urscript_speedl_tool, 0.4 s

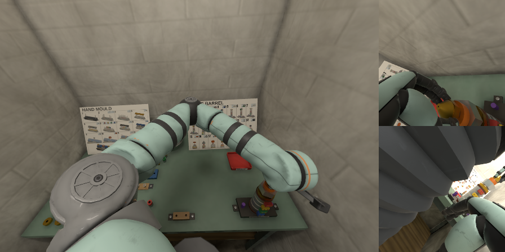R 213 626 -121, -2 93 36, -19 -36 91, 81, tips 13 -10 103, 18 89 104, 3 90 105. L 250 417 215, 0 100 -1, -61 -1 -79, 23, tips 12 -19 104, 20 -55 105, 5 -55 105. Base. Head 45 36. Camera 638, -3 63 78, 100 5 0

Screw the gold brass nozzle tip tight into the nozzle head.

speedl(in_tool([0.000, 0.001, 0.000, 0.00, 0.00, 0.00]), a=5) # right
rq_move(0) # right
set_thumb([0.000, 0.000, 0.000]) # right
set_index([0.000, 0.000, 0.000]) # right
set_middle([0.000, 0.000, 0.000]) # right
speedl(in_tool([0.001, 0.000, 0.002, -0.03, 0.00, 1.71]), a=5) # left
rq_move(230) # left
set_thumb([0.001, -0.007, -0.001]) # left
set_index([0.001, 0.004, -0.001]) # left
set_middle([0.000, 0.000, 0.000]) # left
set_base([0.000, 0.000, 0.000])
set_head([0.00, 0.00])
